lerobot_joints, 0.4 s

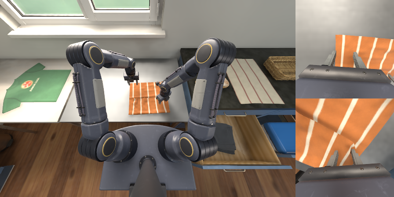R joints -12 51 -3 114 -45 25 14, 401 -120 368, 0 0 -100, 62 -79 0, 42. L joints -11 55 -4 84 -23 46 28, 540 124 420, 0 0 -100, 6 -100 0, 55. Torso joints 554. Base. Head 0 62. Camera 38 0 1101, 47 0 -88, 0 -100 0
{"right_j1.pos": -11.9, "right_j2.pos": 51.3, "right_j3.pos": -3.3, "right_j4.pos": 114.0, "right_j5.pos": -45.0, "right_j6.pos": 25.0, "right_j7.pos": 14.4, "right_grip.pos": 38, "left_j1.pos": -10.9, "left_j2.pos": 54.9, "left_j3.pos": -4.3, "left_j4.pos": 83.9, "left_j5.pos": -23.0, "left_j6.pos": 46.4, "left_j7.pos": 28.4, "left_grip.pos": 50, "t1.pos": 553.9, "forward.pos": 0.0, "left.pos": 0.0, "turn_left.pos": 0.0, "pan.pos": 0.0, "tilt.pos": 62.0}

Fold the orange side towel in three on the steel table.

{"right_j1.pos": -10.3, "right_j2.pos": 51.1, "right_j3.pos": -2.7, "right_j4.pos": 113.4, "right_j5.pos": -44.8, "right_j6.pos": 25.5, "right_j7.pos": 12.8, "right_grip.pos": 55, "left_j1.pos": -10.9, "left_j2.pos": 54.9, "left_j3.pos": -4.3, "left_j4.pos": 83.9, "left_j5.pos": -23.0, "left_j6.pos": 46.4, "left_j7.pos": 28.4, "left_grip.pos": 50, "t1.pos": 553.8, "forward.pos": 0.1, "left.pos": 0.1, "turn_left.pos": 0.0, "pan.pos": -0.1, "tilt.pos": 62.0}
